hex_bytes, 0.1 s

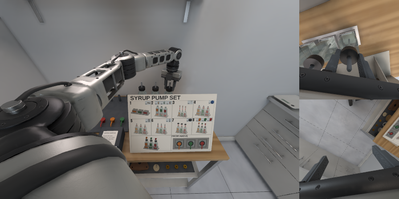R 434 110 -48, 0 100 0, -71 0 70, 110. L 129 357 550, 0 100 0, 87 0 -50, 41. Base. Head 44 40. Camera 543, 0 64 77, 100 0 0

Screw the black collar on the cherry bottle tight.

8008008008008008000008008008008008008007D7800800800800800
